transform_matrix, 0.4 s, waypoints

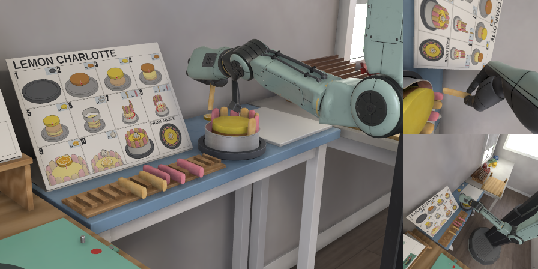R 203 -530 183, -42 -78 -46, 82 -54 19, 0, tips 19 42 148, 22 67 150, 8 53 77, -13 51 68. Base. Camera 590 749 486, -26 -91 -32, -96 27 2
matrix: 0.396 0.818 -0.418 0.203 0.297 -0.544 -0.785 -0.530 -0.869 0.187 -0.458 0.183; gripper: 0.000; thumb: 0.019 0.042 0.148; index: 0.022 0.067 0.150; middle: 0.008 0.053 0.077; ring: -0.013 0.051 0.068
base: 0.000 0.000 0.000

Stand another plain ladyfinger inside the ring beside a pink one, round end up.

matrix: 0.445 0.767 -0.461 0.202 0.261 -0.604 -0.753 -0.529 -0.857 0.215 -0.469 0.145; thumb: 0.020 0.051 0.146; index: 0.023 0.058 0.147
